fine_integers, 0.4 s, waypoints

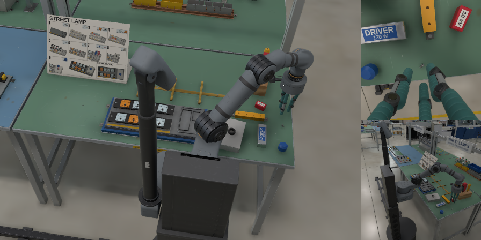R 504 -338 120, -1 1 -100, 81 58 -1, 30. Base. Camera -782 -2 1453, 65 7 -76, 14 -99 3
50380,-33814,11968,-14336,-27802,-11,2962,0,0,0

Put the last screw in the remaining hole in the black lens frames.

50652,-35304,6260,-12939,-28536,-12,2962,2,4,1
